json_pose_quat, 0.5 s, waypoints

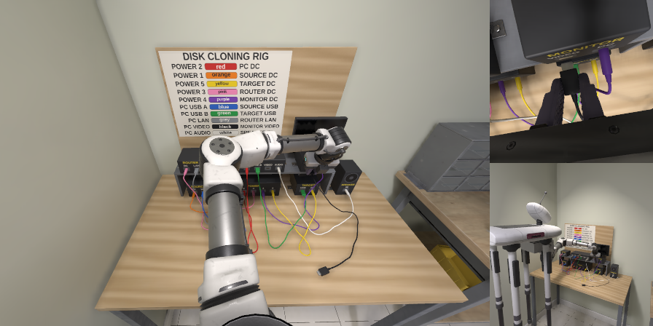R 861 -165 186, 41 7 -91, 17 -98 0, 20. Base. Camera 255 14 672, 78 13 -61, 16 -99 0
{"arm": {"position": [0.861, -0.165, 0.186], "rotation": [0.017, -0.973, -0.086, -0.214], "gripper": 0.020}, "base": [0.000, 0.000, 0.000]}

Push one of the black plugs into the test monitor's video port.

{"arm": {"position": [0.881, -0.162, 0.185], "rotation": [0.020, -0.972, -0.088, -0.217], "gripper": 0.000}}
